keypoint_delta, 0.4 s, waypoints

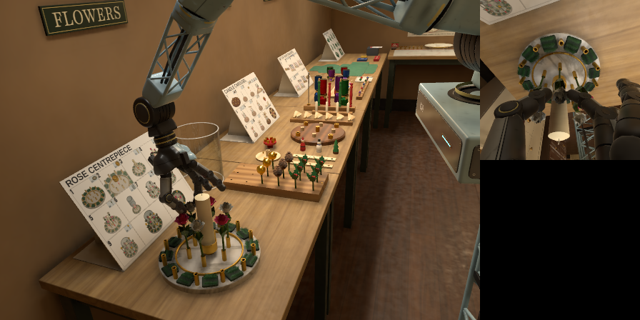R -184 531 906, 22 96 -16, 65 -2 76, 26, tips 0 -27 175, 30 108 169, 0 23 178, -30 108 170. Camera 692, -3 41 91, 100 7 0

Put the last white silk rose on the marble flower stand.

R501503500502499504496499497t500501500i500500500m500499500r500500500
